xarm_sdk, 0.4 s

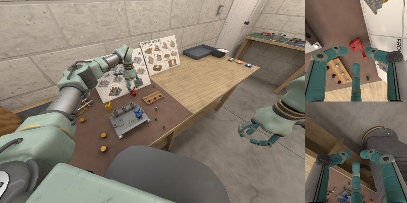R 376 -300 993, 0 0 -100, -88 47 0, 23, tips 0 -20 147, 16 10 146, -16 9 146. L 640 320 909, 0 0 -100, 50 87 0, 42, tips 0 29 146, 25 -15 147, -25 -14 147. Base. Head 15 46. Camera 104 20 1376, 67 18 -72, 26 -97 0
right.set_servo_cartesian([375.7, -299.8, 992.6, -180.0, 0.0, -118.2])
right.set_gripper_position(135)
right.move_thumb(0.0, -20.0, 146.8)
right.move_index(16.5, 9.6, 146.4)
right.move_middle(-16.4, 9.4, 146.3)
left.set_servo_cartesian([639.7, 319.9, 909.1, -179.7, -0.1, 150.0])
left.set_gripper_position(252)
left.move_thumb(0.0, 29.0, 146.2)
left.move_index(25.4, -14.9, 146.5)
left.move_middle(-24.9, -14.3, 146.9)
base.move(0.0, 0.0, 0.0)
head.move(15.0, 46.2)

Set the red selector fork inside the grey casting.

right.set_servo_cartesian([375.7, -299.6, 992.7, -180.1, 0.0, -118.2])
right.set_gripper_position(138)
right.move_thumb(0.0, -20.5, 146.9)
right.move_index(16.5, 9.5, 146.2)
right.move_middle(-16.5, 9.5, 146.2)
left.set_servo_cartesian([639.9, 320.7, 888.9, -180.1, -0.4, 149.5])
left.move_thumb(0.0, 29.1, 146.2)
left.move_index(25.5, -14.9, 146.5)
left.move_middle(-24.9, -14.5, 146.9)
base.move(-0.1, 0.0, 0.0)
